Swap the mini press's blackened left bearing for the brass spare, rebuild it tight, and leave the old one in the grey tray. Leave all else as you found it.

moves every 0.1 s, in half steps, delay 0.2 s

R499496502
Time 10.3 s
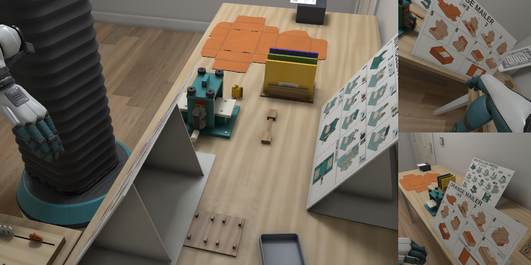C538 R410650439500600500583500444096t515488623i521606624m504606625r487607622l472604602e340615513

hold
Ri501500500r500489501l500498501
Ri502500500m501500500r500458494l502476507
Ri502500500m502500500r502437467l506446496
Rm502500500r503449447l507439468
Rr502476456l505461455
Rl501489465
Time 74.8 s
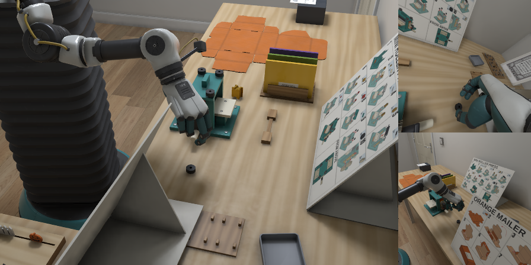C538 R497655454501600500557499418030t515525624i523569625m507570625r490540566l478539560e406619500

R528432591500542500500
R528448598502546501500
R530468605501550502500
R531482609499550502500
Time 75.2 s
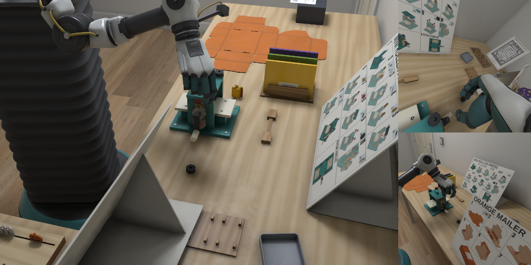C538 R503639475501600500525500403030t515525624i523569625m507570625r490540566l478539560e423618520

R532488611499550502500
R529494606500550500500
R526496597500546500500
R519502576500536500500
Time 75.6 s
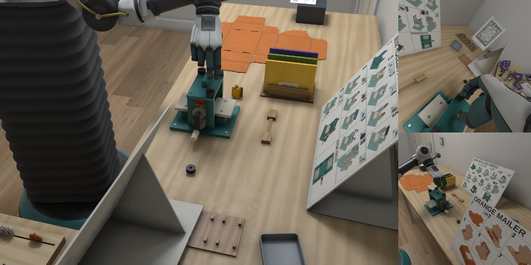C538 R510637496500600500492500400030t515525624i523569625m507570625r490540566l478539560e434612535

R512510545500522500500
R503512520
R500504508
hold
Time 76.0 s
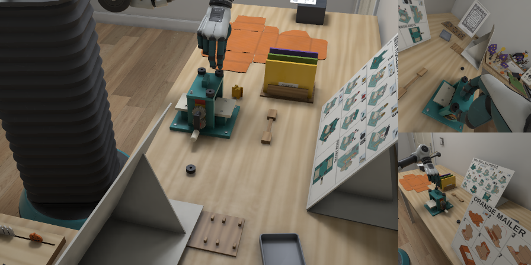C538 R514639509500600500469499405030t515525624i523569625m507570625r490540566l478539560e443602546

R498496501500500500500
R498496501
R498498501500508500500
R498504501500520500500
R499512502500526500500
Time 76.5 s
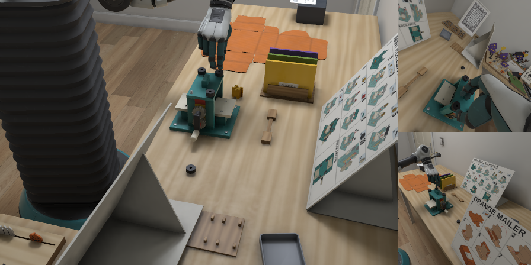C538 R514640509500600500468500405030t515525624i523569625m507570625r490540566l478539560e443602546

R499520504500528500500
R497524503501522498500t500505500i500496500m500495500
R497520503501510498500
R497514503i500496500m500495500
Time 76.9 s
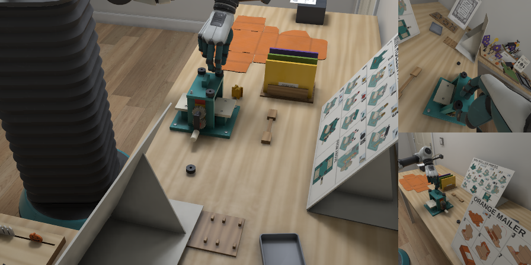C538 R514644510500600500451500413030t515525624i523569625m507570625r490540566l478539560e447595545

Rt500504500i500496500m500495500
R497504503500484500500t500504500i500496500m500501500
R497504503502458501500i500496500
R497504503502440501500t500499500i500496500
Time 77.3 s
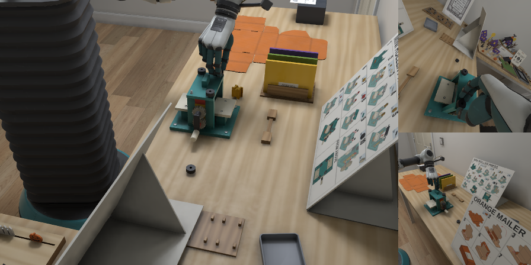C538 R514646509500600499450500414018t515530624i523564625m507563625r490540566l478539560e447596546

R495500503500428500500t499502499i500499500m500498500
R495498503500412500500t500510497i500497499m499495499r500500499l501501498
R495498503500398500500t500518495i499494498m499493498r500500497
R496498501501392498500t500519494i499492497m499492497l501500497
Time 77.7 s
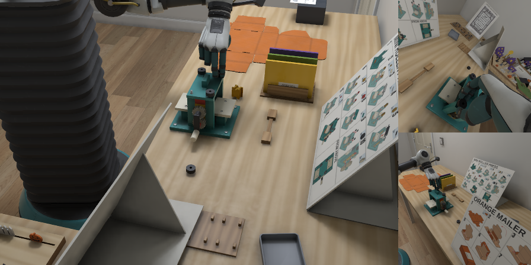C538 R514646510500600501494501400018t516530624i524562626m507564625r490540566l478539560e434612546

R496496501499388498500i499492497m500492497r500500497l501500497
R496496499498386499500t500518494r500500497
R496496499498386499500r500500497l500500498
R499496498499386498500t499518494i498493498r500500497l500500498
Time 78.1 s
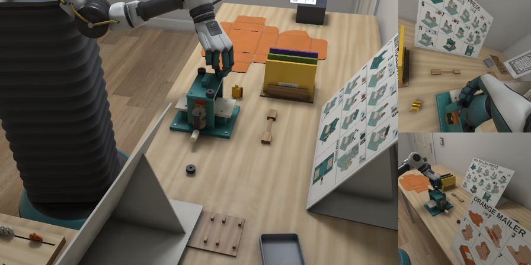C538 R514647510500600501568501426015t517532624i524561625m506563625r490540562l479539556e421624540

R499496498501386498500
R498496499501386498500r500501497l500501498
R501496498501388498500
R501496498501390498500
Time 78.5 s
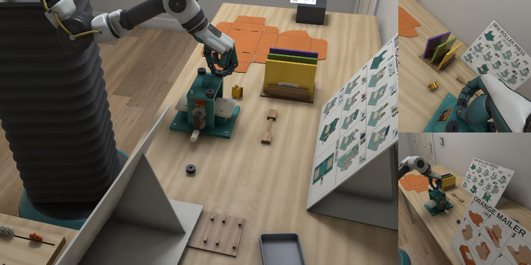C538 R513647510499600500600501502015t517532624i523561625m506562625r490540559l479540554e417623522

R501496498501394498500t498518494r500501498l500501498
R502496501501400498500
R502496501501404498500
R502494501501426498500t498510498i499496499m500496499
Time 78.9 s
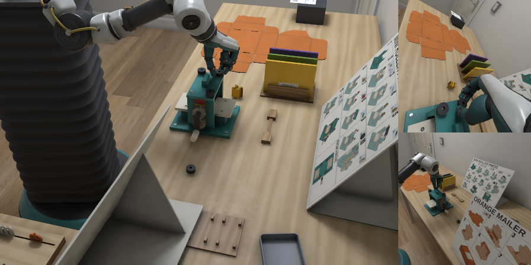C538 R513647510499600500576501565015t517532624i523561625m506562625r490541557l478541552e423615513

R503490503501458498500t500499500i500499500m500499500r500500501l500499501
R504490501501504498500t500498500i500502500m500502500
R502492501499550498500t499496500i500504500m500504500
R498492501499578498500t498495499i500507500m500507500r500499502l501500502
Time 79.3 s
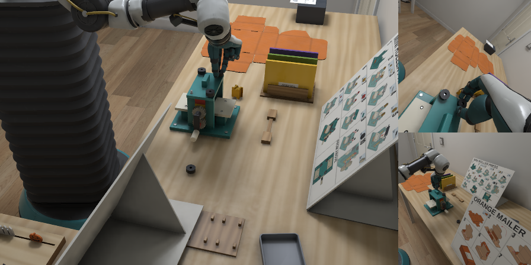C538 R513646509499600500533500594017t518531625i523562625m506563625r490542556l478541551e435603513

R495494503500594500500t497495499i500507500m500505500r500500504l500500503
R496496505500602500500t498497500i500504500r500499503l500499503
R498498506500606500500i500501500l500499505
R499498504498610499500r499500504l501499504
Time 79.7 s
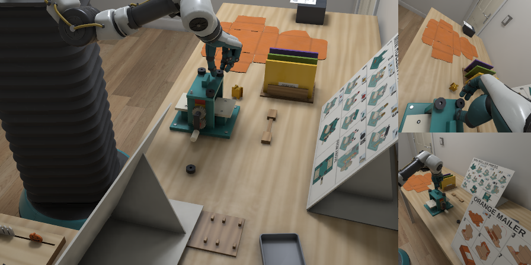C538 R514646509499600500581501558030t516524624i524569625m506569625r490541560l478540554e420618514

R499498504498612499500l501500504
R499498504498612499500
R499496502498612501500r500500502
R499496502498612501500
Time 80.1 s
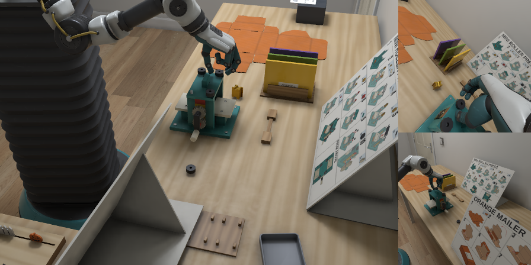C538 R514646510500600501598500480030t516524625i524569625m506569625r490541564l479539559e417625531

R499498504498612501500
R497498503498612501500t499506500i500495500m500496501r500500501
R499496504498612501500
R499496504499610502500t500506500i500495500m500495500
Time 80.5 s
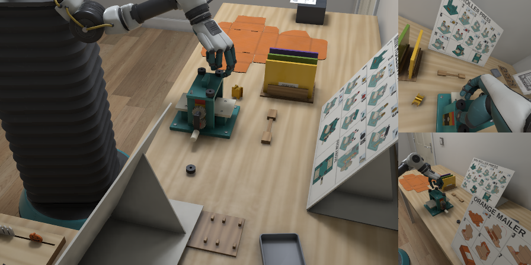C538 R514646509501600501551501414030t516524625i524569625m506569625r490541565l479539560e426620544

R497494503499596502500t500505500i500495500m500494500
R498494501499582502500t500505500i500495500m500494500
R498496501499572502500t500501500i500494500m500499500
R495498503499550502500t502507498i499497499m500496498
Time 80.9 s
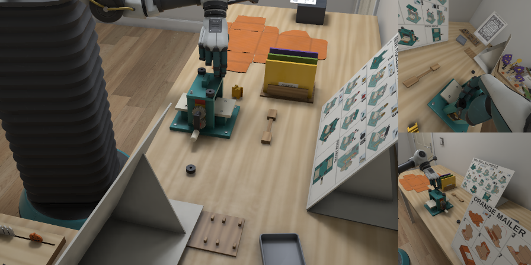C538 R514646510501600500478501403018t514530625i524563626m506564626r490541566l479539560e441604546

R495502503499524502500t503515495i499495498m499493496r500500497l500500497
R497504503500486500500t504520494i498493497m499491496
R497502503502452501500t504520493i499492497m499491496r500500497l501500497
R495500503502434501500r500500497l501501498
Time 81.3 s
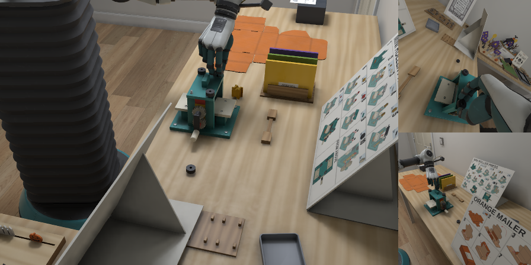C538 R514646509500600500450500414016t514531625i524561626m507563626r490541565l479539559e447595546

R498500501500420500500i499491497l501501498
R498500501501404498500t500518494i498491497r500500497l500500498
R498500501501392498500r500501497l500500498
R498500499498390499500
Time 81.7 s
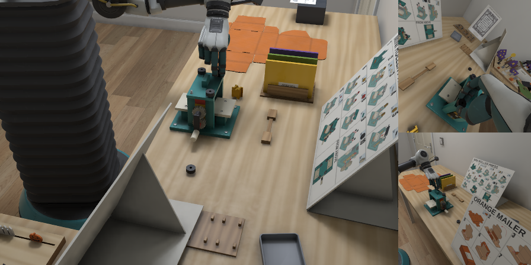C538 R514646510499600500491500400014t517532624i524561625m506562625r490541561l479540555e437609547

R498500499498386499500t499518494r500501497l500501498
R500500500501384498500
R500500500501386498500
R499500502499386498500m500493497r500501499l500501498
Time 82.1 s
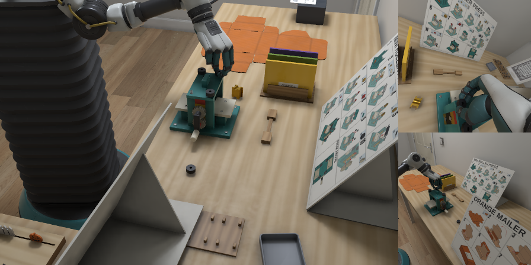C538 R514646510499600501574501432015t517532624i524561625m506562625r490541557l478541553e420624538

R499500502499386498500
R499500502501386498500
R499500502501386498500t498519494
R499500502501390498500
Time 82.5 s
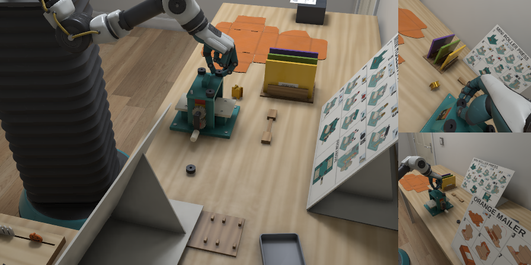C538 R513646510499600500600501498015t517532624i524561625m506561625r490542556l478542551e417624525

R501500502501394498500
R501500502501402498500
R501500502501412498500t498515495i499494498m500495498
R501496502501440498500t499506498i500498499m500498499
